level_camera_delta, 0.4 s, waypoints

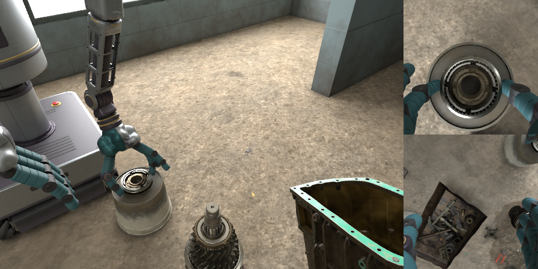R -434 483 360, 0 100 0, 82 0 57, 202, tips 0 -119 232, 37 116 235, 0 116 235, -37 116 235. L -298 794 750, 26 92 -29, -73 0 -68, 120, tips 0 76 232, 37 -125 232, 0 -72 235, -37 -125 232. Camera 1004, -3 61 79, 100 4 0

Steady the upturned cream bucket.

R500500500500500500500 L500500500500500499507t500511500i500482489m500498500r500482489
